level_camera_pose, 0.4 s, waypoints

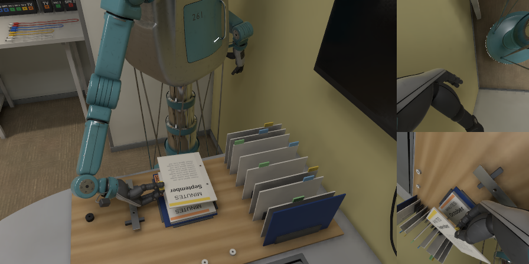R -102 744 590, 93 -20 31, 20 98 4, 0, tips 15 39 125, 21 54 125, 5 54 126. L 152 704 1314, -53 59 61, -65 -74 15, 96, tips 15 12 123, 21 -106 124, 4 -106 125. Base. Camera 1592, 1 66 75, 100 -2 0
R474686397593480531520598504000t500500500i500500500m500500500 L538676578447559561435426515096t500500500i500500500m500500500 B500500500

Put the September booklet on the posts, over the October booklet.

R475688397591480535520598505000t501516493i499492497m500495497 L538676579
